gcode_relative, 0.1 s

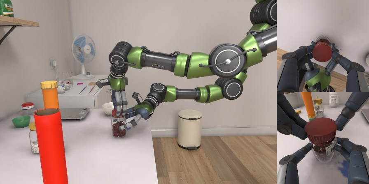R 761 -23 789, 85 31 -43, 34 -94 0, 53, tips 0 -34 145, 12 35 147, -12 36 146. L 765 -24 849, 0 2 -100, 38 -92 -2, 43, tips 0 30 145, 12 -30 147, -12 -30 146. Camera 674 798 1117, 1 -97 -23, -100 0 -2

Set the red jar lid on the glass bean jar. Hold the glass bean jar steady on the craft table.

T1 G91 G1 X0.0 Y0.0 Z0.0 A0.0 B0.0 C0.0 S38.3
T2 G91 G1 X0.3 Y-0.4 Z-0.3 A0.1 B-0.1 C-1.6 S27.9
